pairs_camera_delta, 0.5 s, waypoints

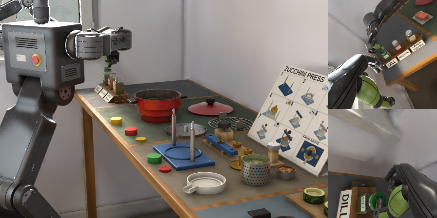R -286 -205 2643, 0 96 27, 13 -27 96, 27, tips 15 18 106, 16 78 107, 7 43 74, -10 40 66, -22 39 59. L -528 -325 2459, 1 96 27, -93 11 -36, 69, tips 15 -5 125, 24 -89 126, 6 -89 125, -10 -40 66, -22 -39 60. Base. Camera 611, -1 -96 -27

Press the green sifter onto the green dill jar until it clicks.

R: position x=+2 y=+13 z=+5 rotation rx=+0.0 ry=+0.1 rz=+0.0 grip=+5 thumb thumb_x=+3 thumb_y=-6 thumb_z=+2 index index_x=+0 index_y=+0 index_z=+0 middle middle_x=+0 middle_y=+0 middle_z=-1 ring ring_x=+0 ring_y=+0 ring_z=+0 little little_x=+0 little_y=+0 little_z=-1 | L: position x=+0 y=+0 z=+1 rotation rx=-0.1 ry=+0.0 rz=+0.0 grip=+1 thumb thumb_x=+0 thumb_y=+0 thumb_z=+0 index index_x=+0 index_y=+0 index_z=+0 middle middle_x=+0 middle_y=+0 middle_z=+0 ring ring_x=+0 ring_y=+0 ring_z=+0 little little_x=+0 little_y=+0 little_z=+0 | base forward=+0 left=+0 turn_left=+0.0
